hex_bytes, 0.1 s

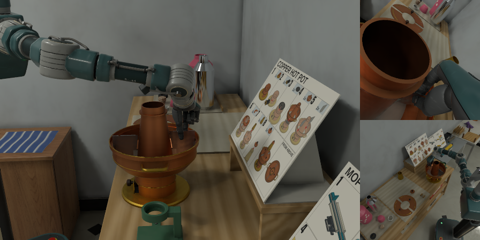R -1 433 1066, 1 100 2, 14 -2 99, 0, tips 15 38 124, 24 49 125, 6 53 125, -10 43 56, -22 42 51. Base. Camera 623, 0 34 94, 100 1 0

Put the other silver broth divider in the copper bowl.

803803821800800800FF5800800800800800800800800800800800800800800800800800800
